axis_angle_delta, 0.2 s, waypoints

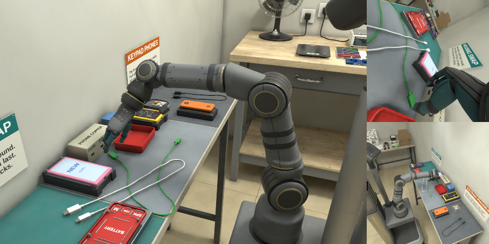R 512 84 904, 34 -7 -94, 21 98 0, 33, tips 13 8 105, 13 70 106, 6 37 62. Base. Camera 68 742 1377, 31 -83 -46, -94 -35 0

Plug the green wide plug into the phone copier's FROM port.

position: 0.2 -0.2 0.0; rotation: -0.09 -0.26 -0.96 10.4; thumb: 0.0 0.0 0.0; index: 0.0 0.0 0.0; middle: 0.0 0.0 0.0
base: 0.0 0.0 0.0
